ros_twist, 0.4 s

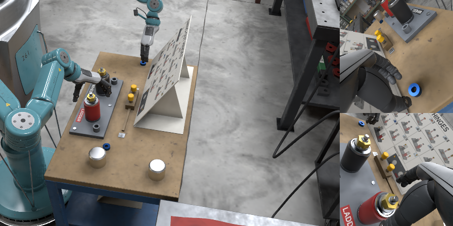R 373 -73 129, 0 0 -100, 85 53 0, 96, tips 15 -12 123, 21 105 125, 4 106 126. L 505 315 51, 0 0 -100, 0 100 0, 38, tips 15 -20 125, 22 -73 126, 5 -73 125. Base. Camera 729 -1095 1123, -4 71 -71, 99 14 8

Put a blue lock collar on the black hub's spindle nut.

right_twist: {linear: {x: 0.068, y: -0.108, z: -0.019}, angular: {x: 0.00, y: 0.01, z: -0.27}}
right_gripper: {position: 0.070}
right_thumb: {thumb_x: 0.000, thumb_y: 0.044, thumb_z: 0.001}
right_index: {index_x: -0.001, index_y: -0.031, index_z: 0.002}
right_middle: {middle_x: 0.000, middle_y: -0.042, middle_z: -0.001}
left_twist: {linear: {x: -0.022, y: -0.003, z: -0.069}, angular: {x: 0.00, y: 0.00, z: 0.00}}
left_gripper: {position: 0.039}
left_thumb: {thumb_x: 0.000, thumb_y: 0.000, thumb_z: 0.000}
left_index: {index_x: 0.000, index_y: 0.000, index_z: 0.000}
left_middle: {middle_x: 0.000, middle_y: 0.000, middle_z: 0.000}
cmd_vel: {linear: {x: 0.000, y: 0.000}, angular: {z: 0.000}}
